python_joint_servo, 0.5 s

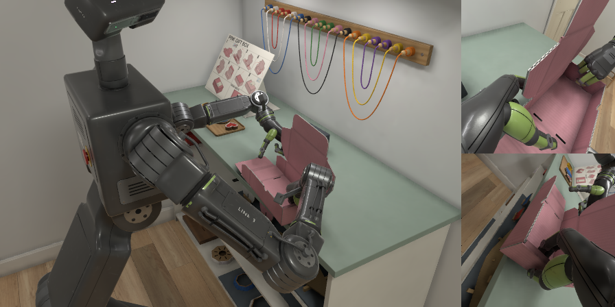R joints 39 40 -52 99 69 -58 -48, 470 -115 845, 24 -3 -97, 11 99 0, 4, tips 17 33 125, 23 51 123, 6 52 122, -10 43 52, -23 41 51. L joints 46 19 -25 55 82 -86 -11, 527 103 900, -56 -51 -65, -75 64 15, 88, tips 15 5 125, 24 -99 125, 6 -99 125, -10 -40 66, -21 -39 59. Torso joints 461. Base. Camera -152 -862 1614, 40 76 -51, 88 -48 -2
right.servo_j([0.674, 0.691, -0.916, 1.723, 1.205, -1.019, -0.832])
right.gripper.move(0.004)
right.move_thumb(0.017, 0.033, 0.125)
right.move_index(0.023, 0.051, 0.123)
right.move_middle(0.006, 0.052, 0.122)
right.move_ring(-0.010, 0.043, 0.052)
right.move_little(-0.023, 0.041, 0.051)
left.servo_j([0.805, 0.323, -0.435, 0.963, 1.438, -1.500, -0.188])
left.gripper.move(0.088)
left.move_thumb(0.015, 0.005, 0.125)
left.move_index(0.024, -0.099, 0.125)
left.move_middle(0.006, -0.099, 0.125)
left.move_ring(-0.010, -0.040, 0.066)
left.move_little(-0.021, -0.039, 0.059)
torso.move(0.461)
base.move(0.000, 0.000, 0.000)

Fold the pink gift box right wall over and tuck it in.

right.servo_j([0.654, 0.675, -0.927, 1.668, 1.223, -0.998, -0.870])
right.gripper.move(0.000)
right.move_thumb(0.017, 0.055, 0.117)
right.move_index(0.022, 0.050, 0.122)
right.move_middle(0.005, 0.050, 0.121)
right.move_ring(-0.010, 0.043, 0.057)
right.move_little(-0.022, 0.041, 0.051)
left.servo_j([0.806, 0.322, -0.437, 0.960, 1.440, -1.507, -0.192])
left.gripper.move(0.086)
left.move_index(0.024, -0.093, 0.126)
left.move_middle(0.006, -0.099, 0.126)
left.move_ring(-0.010, -0.040, 0.065)
left.move_little(-0.021, -0.040, 0.059)
